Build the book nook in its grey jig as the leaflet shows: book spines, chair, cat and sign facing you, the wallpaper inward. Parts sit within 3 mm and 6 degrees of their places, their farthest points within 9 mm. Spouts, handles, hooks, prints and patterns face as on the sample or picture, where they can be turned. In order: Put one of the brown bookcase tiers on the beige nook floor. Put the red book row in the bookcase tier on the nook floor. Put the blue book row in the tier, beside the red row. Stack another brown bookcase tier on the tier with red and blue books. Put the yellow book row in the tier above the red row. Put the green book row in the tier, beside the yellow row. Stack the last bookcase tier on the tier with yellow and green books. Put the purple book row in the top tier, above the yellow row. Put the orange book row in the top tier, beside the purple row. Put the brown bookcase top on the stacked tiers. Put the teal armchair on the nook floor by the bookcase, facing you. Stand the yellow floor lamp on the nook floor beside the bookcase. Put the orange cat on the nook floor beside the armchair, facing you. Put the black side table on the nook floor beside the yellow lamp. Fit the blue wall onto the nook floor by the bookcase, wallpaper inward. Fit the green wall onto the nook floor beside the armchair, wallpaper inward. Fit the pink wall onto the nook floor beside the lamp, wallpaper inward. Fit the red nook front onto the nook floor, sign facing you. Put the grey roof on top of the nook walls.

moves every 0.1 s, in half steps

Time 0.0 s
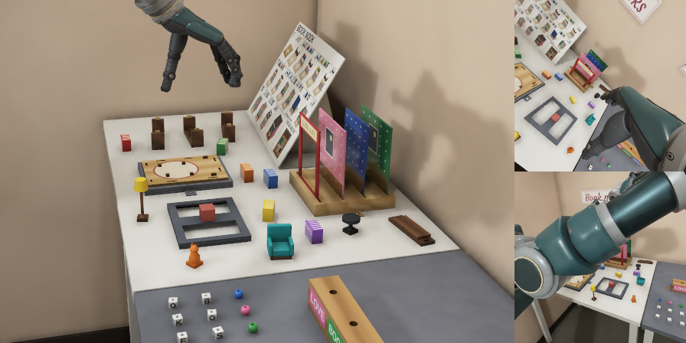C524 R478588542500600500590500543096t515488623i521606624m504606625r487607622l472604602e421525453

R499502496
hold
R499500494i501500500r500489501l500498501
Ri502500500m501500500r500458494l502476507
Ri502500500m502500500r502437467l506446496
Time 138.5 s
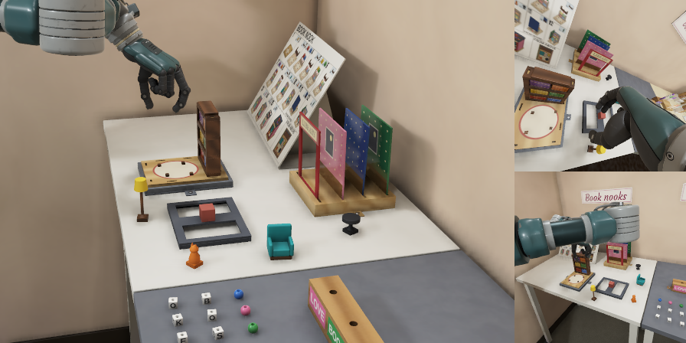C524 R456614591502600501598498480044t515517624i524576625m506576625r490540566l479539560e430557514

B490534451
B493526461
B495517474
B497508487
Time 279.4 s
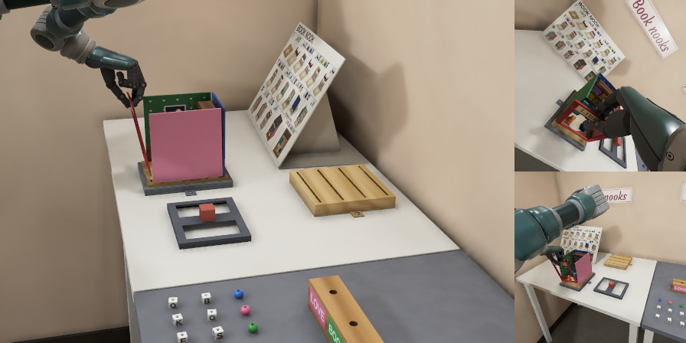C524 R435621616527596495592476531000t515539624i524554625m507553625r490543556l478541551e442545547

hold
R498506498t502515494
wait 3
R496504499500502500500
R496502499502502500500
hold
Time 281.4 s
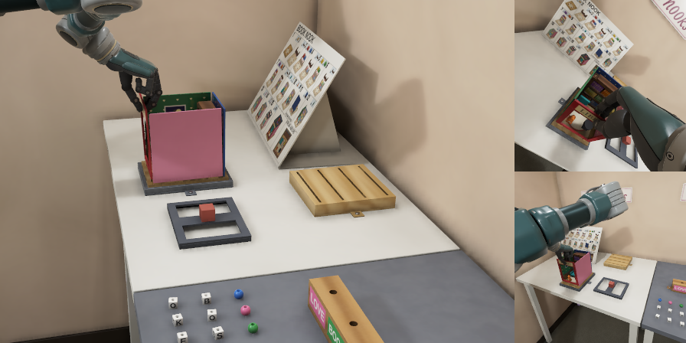C524 R442622612509600504595490530000t515539624i524554625m507553625r490543556l478541551e442544529

hold
hold
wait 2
R498504498t502522491i498490496m499488494
R500506500t503525489i498489496m498487493
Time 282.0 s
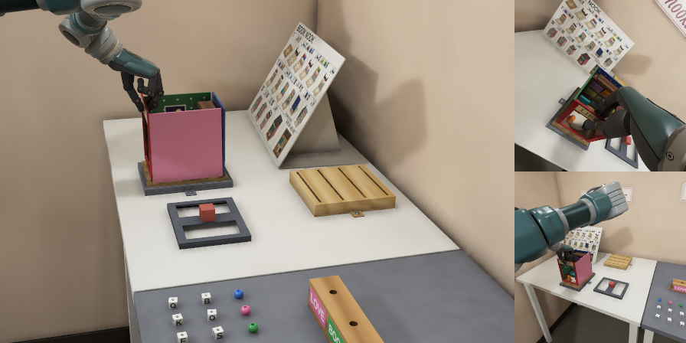C524 R443622612507600504595492531000t515540624i524554625m507553625r490543556l478541551e442544528

R498510500500502502500t503526488i497488495m498486492
R498512498i497489495m499487493
R500514498m503490495
R500516498
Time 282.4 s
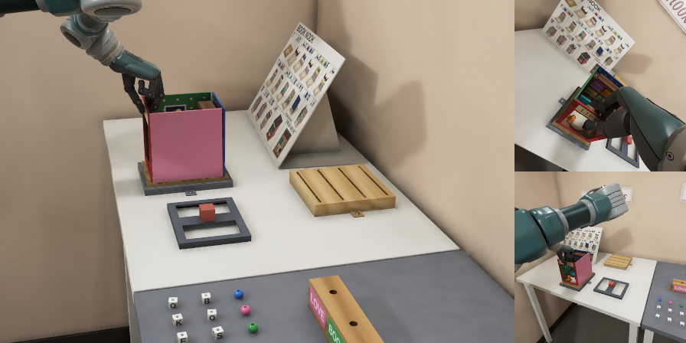C524 R444623613507600504595492530000t515540624i524554625m505553625r490543556l478541551e442545529

R498518498m501488494
R497516497
R497514497t502525489m499487493
R497512497m498486492
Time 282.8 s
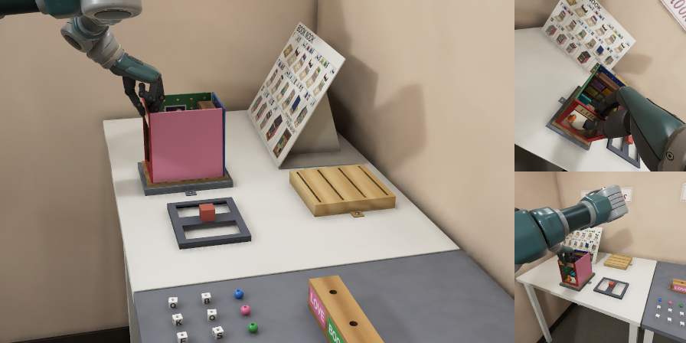C524 R444625612507600504595492530000t516540624i524554625m506553626r490543556l478541551e442546529

hold
Rm500487493
Rm503489495
hold
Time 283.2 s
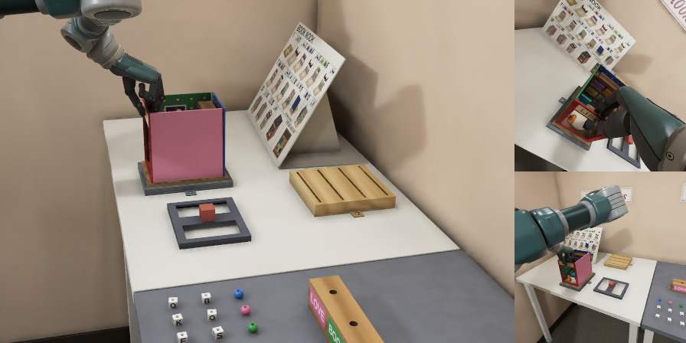C524 R444625612507600504595492530000t516540624i524554625m507553626r490543556l478541551e443547529

Rm499486493
hold
Rt501519492i498491497m498489494
R497508497t500507498i499497499m498496498
R497504495500500500500t499500500i500501500m499500500
Rt500499500m499501500
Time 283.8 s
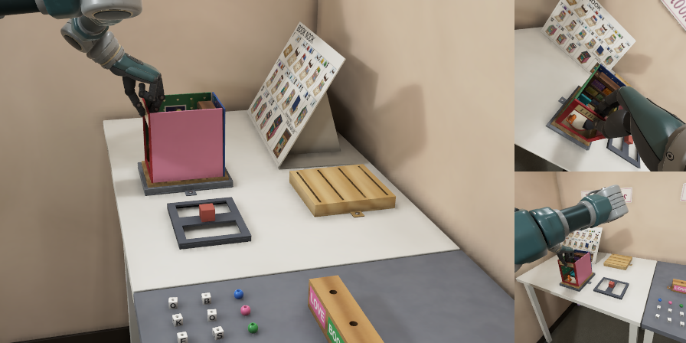C524 R444625612507600504595492530000t516539624i525555625m508554626r490543556l478541551e442547529

Rt500499500i500502500m500502500
Rt500499500i500502500m500502500
Rt500495500i500506500m500506500r500500501l500500501
R498500498t500492500i499507500m499508499r500498504l500499503
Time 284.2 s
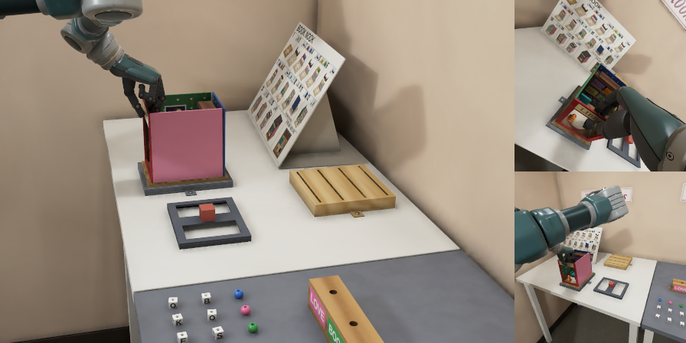C524 R444625612507600504595492530006t516537624i525558625m508557626r490543556l478541551e443547529

Rt500495500i499504500m499506499r500499504l501497504
Ri499502500r500498506l501498505
R497498497r500499505l500499503
R497482497r500500504l500500502
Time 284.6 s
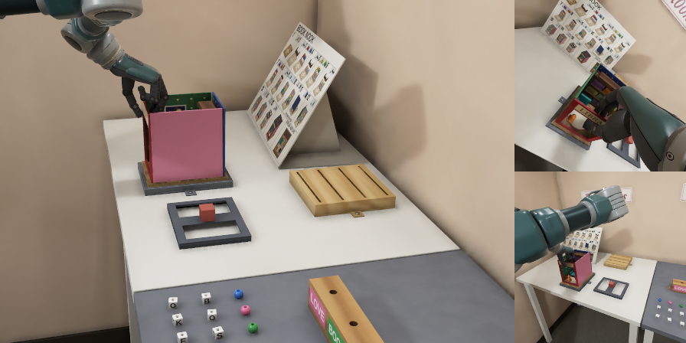C524 R444625612507600504595492530016t516532624i524562625m507563625r490540562l479539556e442547529

R498466498t499500500r500500502l500500502e497478503
R500462492r500500502e494470501
R503464484l501500502e494478490
R511470468r500500502e492484470
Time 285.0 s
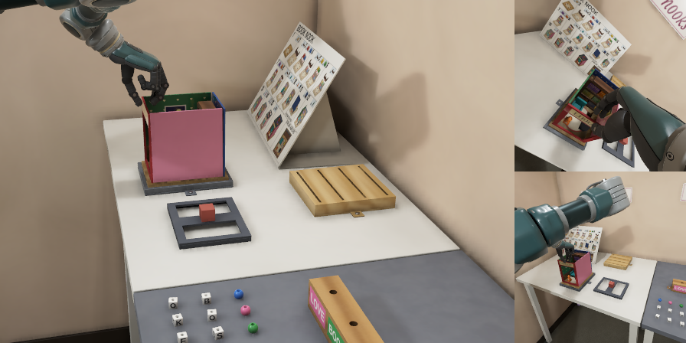C524 R444618611507600504595492530016t515531624i524562625m507563625r490540565l478539558e441541526

R520478447500502502500t500497500i500503500m499502500l500500501
R532490427t500491500i500508500m499508500l500500501
R541504415500502502500t500486500i500513500m500513500
R549524415497502503500t500488500i500512500m500512500e479514426
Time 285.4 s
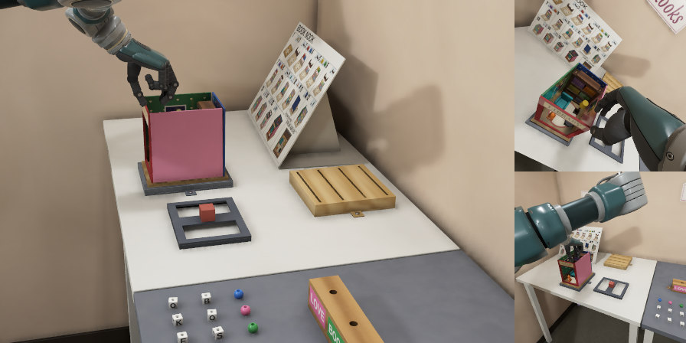C524 R451614597506600504596493528031t515524625i524570625m506570625r490540566l479539560e437539508

R552542419e481520438
R553554428498502502500e486530452
R550562431500502502500e488538461
R549568433500502502500e491538474
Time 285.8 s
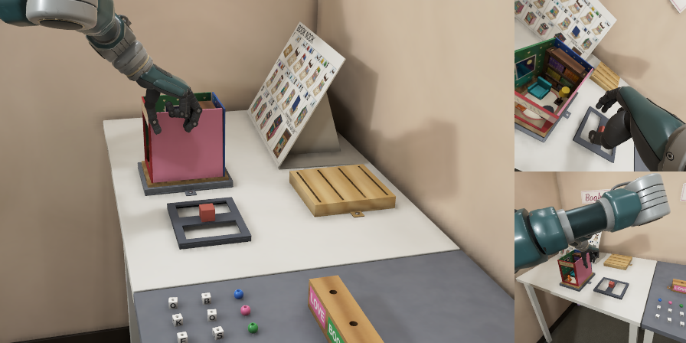C524 R463625581503600502596496528046t515517624i524577625m506577625r490541566l479539560e432545494

R549568433498504502500
R549568435
R549566437500502502500
R544562440500502502500e496540489
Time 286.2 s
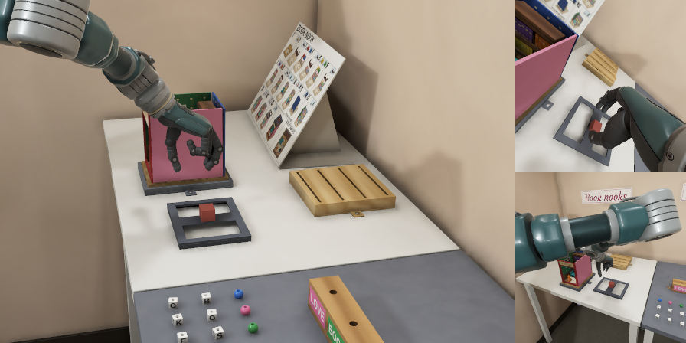C524 R473638569502600501597498526046t515517624i524577625m506577625r490541566l479539560e428552487

R538556447500502502500e499544494
R525544462
R513530478
R504514491
